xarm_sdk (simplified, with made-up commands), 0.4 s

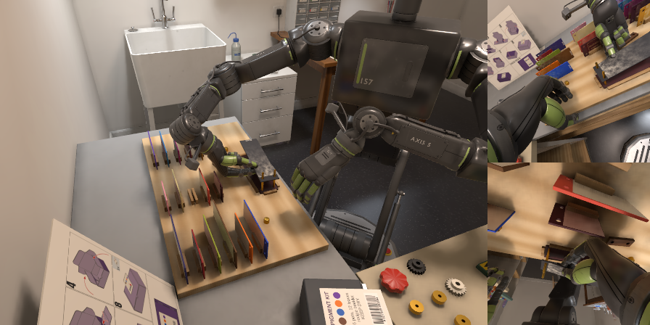R 397 -259 72, -52 84 -15, -10 -24 -97, 0, tips 15 40 124, 24 52 126, 7 54 126, -10 43 56, -22 41 51. L 430 -89 88, -9 -11 -99, -80 61 0, 35, tips 15 -22 125, 21 -71 125, 4 -72 126, -12 -73 122, -27 -75 109. Base. Camera 1046 66 618, -71 -39 -59, -48 88 0
right.set_servo_cartesian([396.6, -259.4, 72.4, -99.1, 12.1, 29.8])
right.set_gripper_position(0)
right.move_thumb(14.7, 39.8, 124.3)
right.move_index(24.0, 52.1, 125.8)
right.move_middle(6.5, 53.7, 125.8)
right.move_ring(-9.7, 42.9, 55.9)
right.move_little(-22.0, 41.4, 50.8)
left.set_servo_cartesian([429.7, -88.8, 88.2, 179.8, -8.4, -127.2])
left.set_gripper_position(309)
left.move_thumb(14.6, -21.7, 124.6)
left.move_index(20.9, -71.5, 125.2)
left.move_middle(4.1, -71.6, 125.8)
left.move_ring(-12.4, -72.7, 121.6)
left.move_little(-27.2, -74.8, 109.1)
base.move(0.0, 0.0, 0.0)

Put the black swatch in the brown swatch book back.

right.set_servo_cartesian([395.9, -259.0, 63.9, -99.5, 13.1, 29.3])
right.move_thumb(16.2, 50.6, 120.8)
right.move_index(22.4, 46.0, 123.7)
right.move_middle(6.1, 47.8, 122.8)
right.move_ring(-9.8, 43.1, 55.8)
right.move_little(-21.7, 41.5, 50.7)
left.set_gripper_position(311)
left.move_thumb(14.7, -21.3, 124.6)
left.move_index(20.9, -71.8, 125.7)
left.move_middle(4.1, -71.5, 125.8)
left.move_ring(-12.5, -73.0, 121.7)
left.move_little(-27.1, -74.7, 109.1)
base.move(-0.1, -0.1, 0.0)
